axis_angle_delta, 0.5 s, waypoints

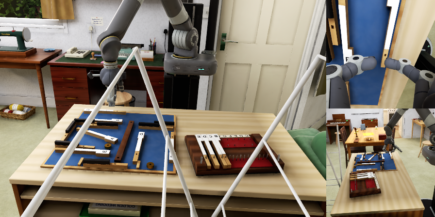R 435 -332 73, -5 0 -100, -99 -9 5, 14, tips 0 -20 158, 30 125 157, 0 17 160, -30 124 157. Base. Camera 1553 -67 570, -91 -3 -42, -4 100 3

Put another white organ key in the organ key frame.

position: -1.8 -2.7 -2.4; rotation: -0.12 0.09 -0.99 5.4; gripper: 1.4; thumb: 0.0 0.0 0.0; index: 0.0 0.0 0.0; middle: 0.0 0.0 0.0; ring: 0.0 0.0 0.0
base: 0.0 0.0 0.0
